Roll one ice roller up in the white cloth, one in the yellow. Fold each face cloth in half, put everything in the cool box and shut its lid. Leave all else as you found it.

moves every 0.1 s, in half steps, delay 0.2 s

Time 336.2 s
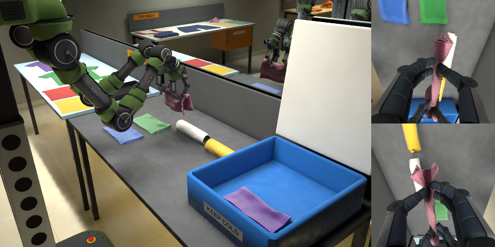C525 R496640626506600504418507444002t500485643i512504646m488503647e430638567 L478640653506600504582493556002t500515645i512496647m488495646e387634630

B501423499
B500424499
B500425499
B501426498
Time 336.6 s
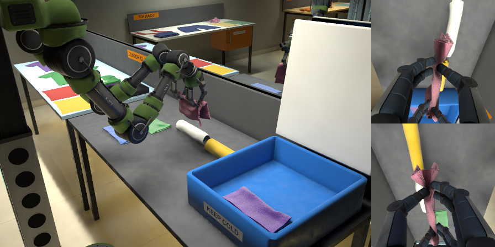C525 R516640600506600504417507444002t500485643i512504646m488503647e449638541 L497640627505600504583493556002t500515645i512496647m488495646e406634604

B501426498
B500427499
B500429499
B501431499
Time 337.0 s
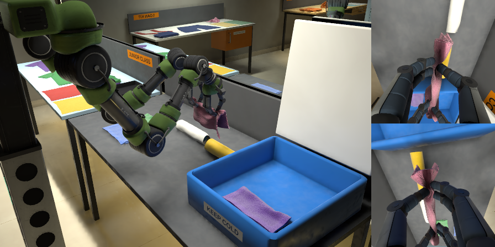C525 R534640574506600504417507445002t500485643i512504646m488503647e467638515 L515640602505600504583493556002t500515645i512496647m488495646e425634579

B501433498
B501435499
B500437499
B500439499
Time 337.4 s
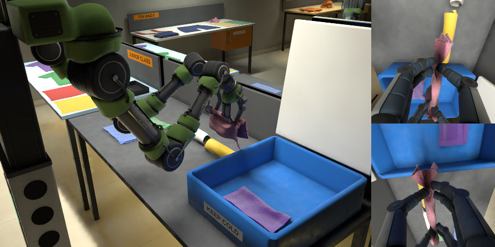C525 R551640551506600504417507445002t500485643i512504646m488503647e484638492 L532640578505600504583493555002t500515645i512496647m488495646e442634556

B500442499
B501446499
B501449499
B500451499
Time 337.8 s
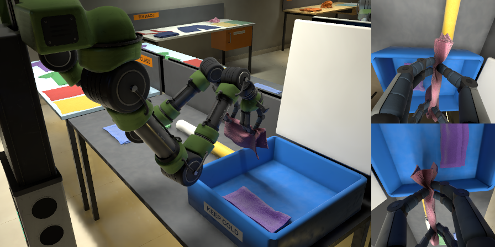C525 R565640530506600504417507445002t500485643i512504646m488503647e499638471 L547640558505600505583493555002t500515645i512496647m488495646e457634535

B500454499
B500458499
B501462499
B500465500
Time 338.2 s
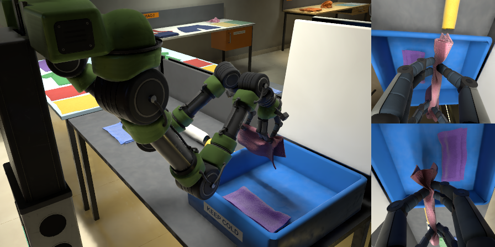C525 R577640514506600504417507445002t500485643i512504646m488503647e510638454 L559640541505600504583493555002t500515645i512496647m488495646e469634518

B500469500
B500473500
B501477499
B500481499
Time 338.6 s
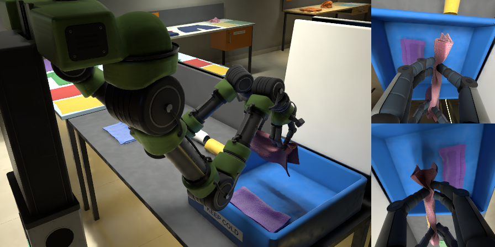C525 R585640502506600504417507445002t500485643i512504646m488503647e519638442 L567640530505600504583493555002t500515645i512496647m488495646e477634506

B500485499
B500490500
B500494500
hold
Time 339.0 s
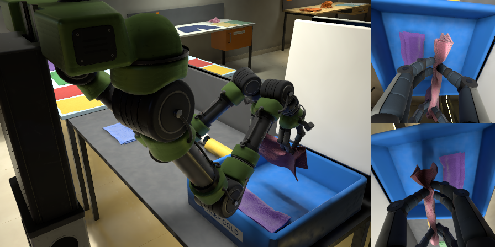C525 R590640496506600504416507446002t500485643i512504646m488503647e524638435 L572640523505600504584493555002t500515645i512496647m488495646e482634499

hold
hold
hold
hold
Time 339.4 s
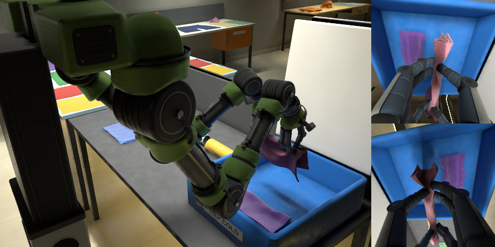C525 R590640495506600504416507446002t500485643i512504646m488503647e524638434 L572640523506600504584493555002t500515645i512496647m488495646e483634498

R500500500 L500500500
R509504508501500498500 L509504508501500498500
R520510517502498497500 L519512516502498497500
R532518525503498495500 L530518524503498495500
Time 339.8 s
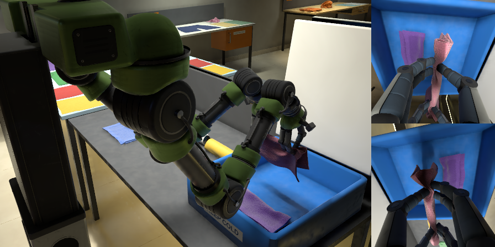C525 R590640495506600504416507446002t500485643i512504646m488503647e524638434 L572640523506600504584493555002t500515645i512496647m488495646e483634498

R540522530503496495500 L537522528504496493500
R544526532506496494500 L539524532504496493500
R545528533507496492500 L541526533504496493500
R547530534507496492500 L543530534505496491500
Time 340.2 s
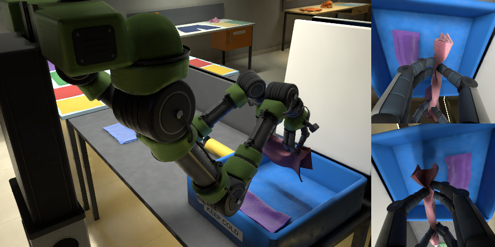C525 R595643499508600505417509445002t500485643i512504646m488503647e526637435 L577643527508600506583490556002t500515645i512496647m488495646e484633499

R549532535507496492500 L544532535505498491500
R549534535506498490500 L546534536506498490500
R548538537506498490500 L546536536506498490500
R550542538507500488500 L549542535507498488500
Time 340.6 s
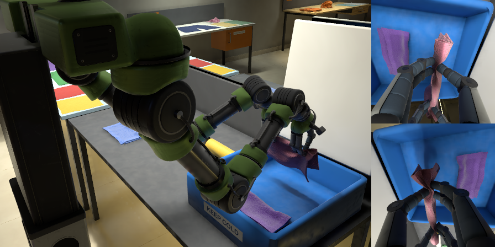C525 R603648505511599508419514443002t500485643i512504646m488503647e528635436 L584648532511599508581486557002t500515645i512496647m488495646e486631501

R551544539509500489500 L551546536507500488500
R554548538510500487500 L553548540510500487500
R556552539510500487500 L555550541510500487500
R554554538510500487500 L553554540510500487500
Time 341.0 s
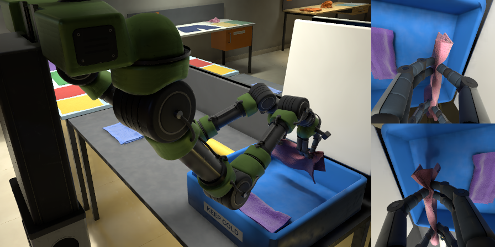C525 R612655512517598512420520444001t500485644i512504646m488503646e530634437 L593655538517598512580480557002t500515645i512496647m488495646e488629502

R549554535510500487500 L547556534508500486500
R536554526510500487500 L536554526508500486500
R521550515510500487500 L519552516508500486500
R502548501509500489500 L502546504509500489500
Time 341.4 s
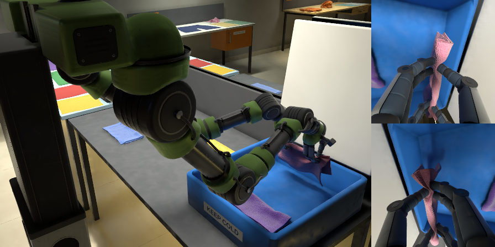C525 R621664518523596516422528445001t500485644i512503646m488503646e533631439 L602664545523596516578472556002t500515645i512496647m488495646e491626504

R489544491508500491500 L488544493509500489500
R479540485506500490500 L479540485508500491500
R472534481505500491500 L472536481505500491500
R468530479505500491500 L466530478504500493500
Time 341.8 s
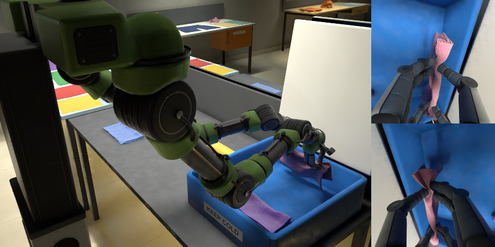C525 R622672519528594520423535446001t500485644i512503646m488503646e531633438 L603672546528594521576465554002t500515645i512496647m488495646e490627504

R465526477504500493500 L465526477504500493500
R464524474503500495500 L464524474
R462522473502500497500 L462522473503500495500
R462522473 L462522473
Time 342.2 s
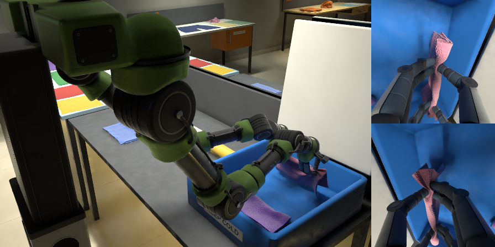C525 R617677515532592523425539447001t500484644i512503646m488502646e526638433 L598677542532592523575461553002t500515645i512496647m488495646e483633501

R462522473 L461522475
R464522474 L463522476
R464522474 L463522476
R466524475 L466522475499500502500
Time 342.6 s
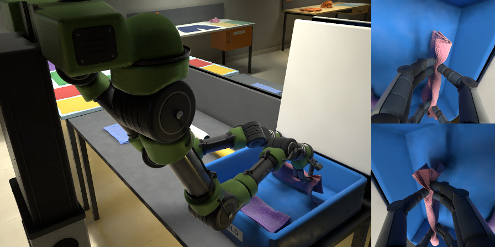C525 R612680511533591523425540447001t500484644i512503646m488502646e520642428 L593680538533591524574459553002t500515645i512496647m488495646e476638498

R467524476499500502500 L466524475
R467526476498500503500 L466526478497500505500
R468526479496500507500 L468526479496500507500
R470528480495500509500 L472526481495500509500
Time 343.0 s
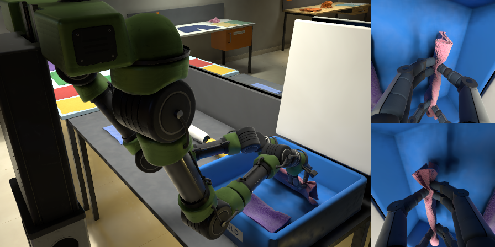C525 R606684508533592523425540447001t500484644i512503646m488502646e515645423 L587684534533592523575460553002t500515645i512496647m488495646e471641496

R473526482492500509500 L473526482492500509500
R477524484491500511500 L475526483491500511500
R479524485490500513500 L477526484490500513500
R480524486489500515500 L480524486489500515500
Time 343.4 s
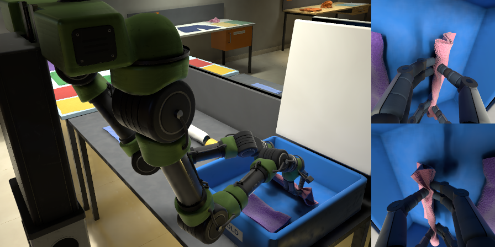C525 R602689505529594520424535446001t500485644i512503646m488503646e513647421 L583689531528594520576465554002t500515645i512496647m488495646e468643495

R482522487489500515500 L482522487489500515500
R485520489488500516500 L484520491488500516500
R487518490488500516500 L486518492488500516500
R490516494488500516500 L490516494488500516500
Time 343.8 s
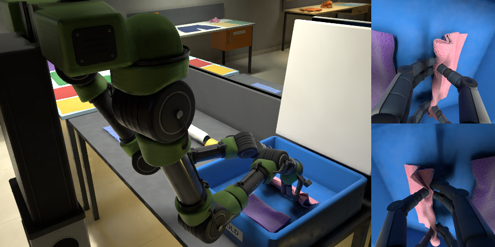C525 R599693502521597515421526444001t500485644i512503646m488503646e513646421 L580693529521597515579474556002t500515645i512496647m488495646e469643496

R491514495488500516500 L491514495489500515500
R491514495488500516500 L491514495489500515500
R493510496491500516500 L493512496489500515500
R495510497491500516500 L495508497489500515500
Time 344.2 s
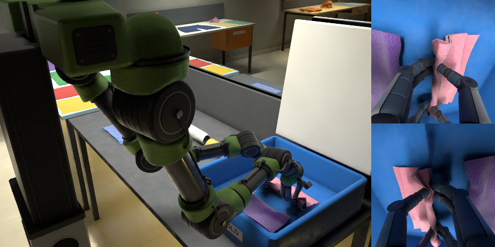C525 R597696501512599508419515443001t500485643i512503646m488503646e515645424 L578696528512599509581485557002t500515645i512496647m488495646e471641497

R496508495490500513500 L496508500492500514500
L497504498494500510500
hold
R498500499499500502500
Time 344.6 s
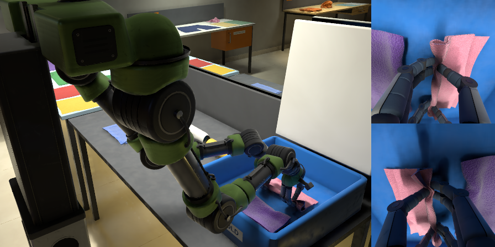C525 R596698501504600503418505442001t500485643i512503646m488503646e519643426 L577698528505600503581494558002t500514645i512496647m488495646e475639498

hold
hold
hold
R500492500501500498500 L501492503501500498500
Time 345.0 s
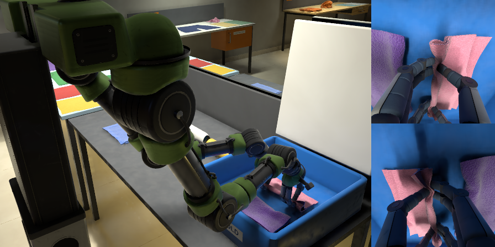C525 R596698500503600502418504442001t500486643i512503646m488503646e519643427 L577698527503600502581496558002t500514645i512496647m488495646e476638498

R503486502502500497500 L502484504502500497500
R504478505503500495500 L506474506503500495500
R506476506503500495500 L508470507503500495500
R509472508503500495500 L513466510504500493500
R513470510505500496500 L516464512504500493500
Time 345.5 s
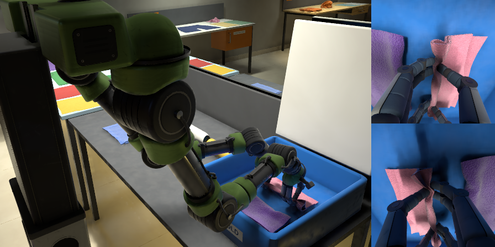C525 R597697501504600503418505442001t500485643i512503646m488503646e519643427 L578696528504600503581495558002t500514645i512496647m488495646e476638498

R515468511506500494500 L518464513504500493500
R516468512 L520464514503500495500
R518470513504500493500 L523464516503500495500
R521470515 L524464519503500495500
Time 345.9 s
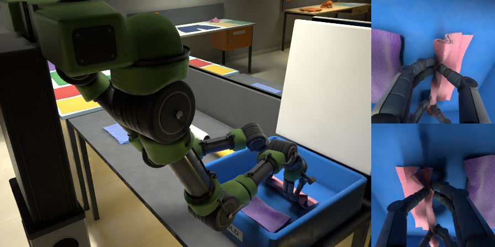C525 R599692502507600505419509443001t500485643i512503646m488503646e520642428 L580691530508600505581491558002t500514645i512496647m488495646e477638499

R521472515503500495500 L526466520503500495500
R522474518 L527468521
R522478518502500497500 L529474522
R524480519 L529478522501500498500
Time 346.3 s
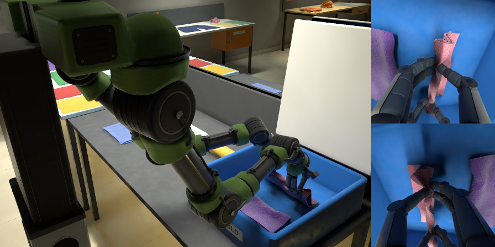C525 R602688505510599507419512443001t500485643i512503646m488503646e522641429 L585686532510599507581488557002t500514645i512496647m488495646e480636500

R523484516 L527482521
R523486516 L526484520
R520490514 L522488518
R516492512 L521488515
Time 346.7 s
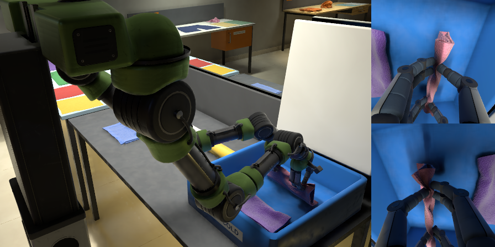C525 R607685508511599508419514443001t500485643i512503646m488503646e525639432 L590682536511599507581487557002t500514645i512496647m488495646e484632502

R509494508
R504496505
hold
L497498501
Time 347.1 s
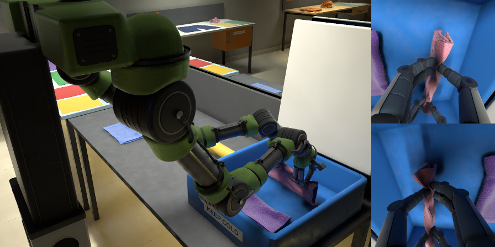C525 R610684510511599508419513443001t500485643i512503646m488503646e527636434 L593681539511599508581486557002t500514645i512496647m488495646e488629503

hold
hold
hold
hold
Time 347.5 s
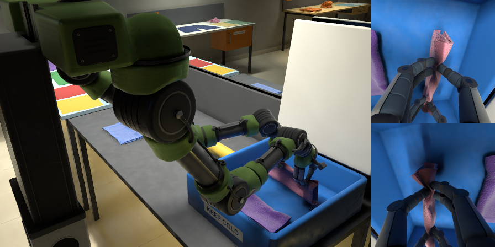C525 R610684510511599508419514443001t500485643i512503646m488503646e528636435 L594681539511599508581486557002t500514645i512496647m488495646e489628503

hold
R493500496501498498500 L493502496501500498500
R491504492502498497500 L488504493504500498500
R485506489506500494500 L484508488505500496500
R484508488506500494500 L482510487506500494500
R482510487506500494500 L480514486506500494500
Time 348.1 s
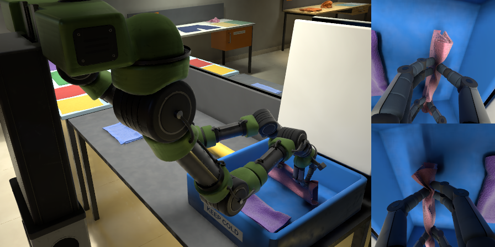C525 R610684510512599508420514442001t500485643i512503646m488503646e527637434 L593681538512599508581486557002t500514645i512496647m488495646e488629503

R480512486503500495500 L480516486504500493500
R480516486503500495500 L479518485
R480516486 L478520487502500497500
R479518485502500497500 L476522486
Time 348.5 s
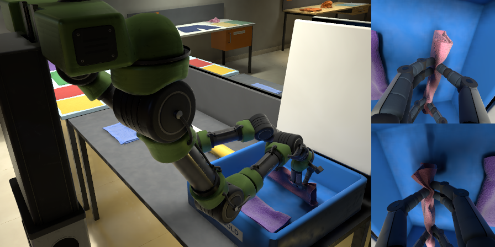C525 R607686508515598511420518443001t500485643i512503646m488503646e524640431 L591683536515598511580482557002t500514645i512496647m488495646e483633501

R479518485 L479524485
R479520485 L479526485
R480522486500500500500 L479526485
R482522487498500503500 L480526486499500502500
